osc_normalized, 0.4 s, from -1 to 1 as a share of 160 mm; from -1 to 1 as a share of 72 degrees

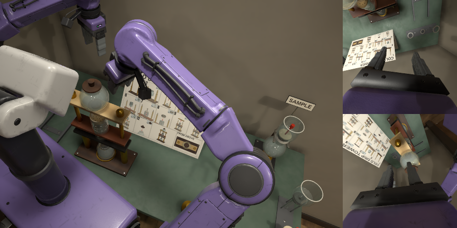R 350 94 1209, 7 37 -93, -98 19 0, 38. L 471 329 1145, -1 0 -100, 18 98 0, 70. Base. Camera 12 -266 1729, 54 29 -79, 59 -80 11

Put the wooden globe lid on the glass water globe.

[0.152, -0.607, -0.024, -0.059, 0.018, -0.186, 0.19, 0.000, 0.000, 0.000, 0.000, 0.000, 0.000, -0.48, 0.000, 0.000, 0.000]
